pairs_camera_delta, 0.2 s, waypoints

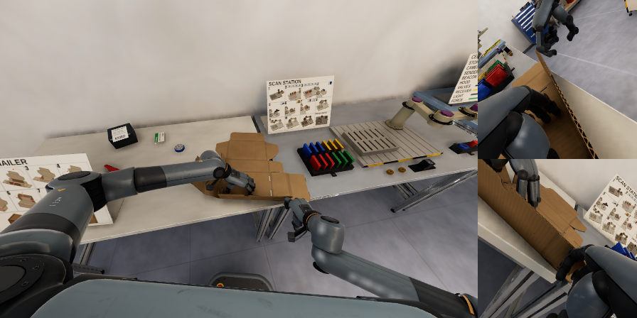R 210 227 640, 0 59 81, -10 -80 59, 28, tips 18 16 108, 27 77 109, 6 44 75, -13 40 67. L 4 149 724, 2 65 76, -100 -2 5, 85, tips 16 5 123, 28 -97 125, 6 -97 124, -17 -98 121. Base. Head 4 50. Camera 666, 0 -65 -76

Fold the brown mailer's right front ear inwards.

R: position x=+0 y=-1 z=+1 rotation rx=-0.1 ry=+0.0 rz=+0.0 grip=-1 thumb thumb_x=+0 thumb_y=+0 thumb_z=+1 index index_x=+0 index_y=+0 index_z=+0 middle middle_x=+0 middle_y=+0 middle_z=+0 ring ring_x=+0 ring_y=+0 ring_z=+0 | L: position x=-1 y=+4 z=+2 rotation rx=-0.3 ry=+0.2 rz=-0.3 grip=-15 thumb thumb_x=+3 thumb_y=-5 thumb_z=+1 index index_x=+0 index_y=+0 index_z=+0 middle middle_x=+0 middle_y=+0 middle_z=+0 ring ring_x=+0 ring_y=-1 ring_z=+0
